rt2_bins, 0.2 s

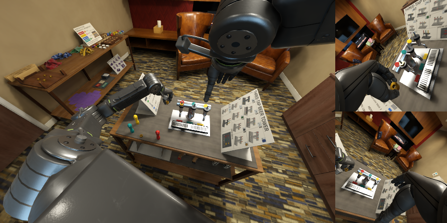R 409 57 570, 0 0 -100, 100 0 0, 81, tips 13 -10 103, 18 89 104, 3 90 105, -11 90 102, -24 88 86. L 540 279 291, -2 0 -100, -98 19 2, 15, tips 11 -22 105, 20 -49 106, 5 -51 105, -8 -36 47, -18 -35 43. Base. Camera 121 40 775, 56 32 -77, 49 -87 0

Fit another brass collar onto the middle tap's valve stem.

0 128 128 128 128 128 128 0 128 128 128 128 128 128 128 128 128 128 128 128 128 128 128 153 96 133 128 128 99 253 128 128 128 128 128 128 128 128 128 128 128 128 128 128 128 128 128 128
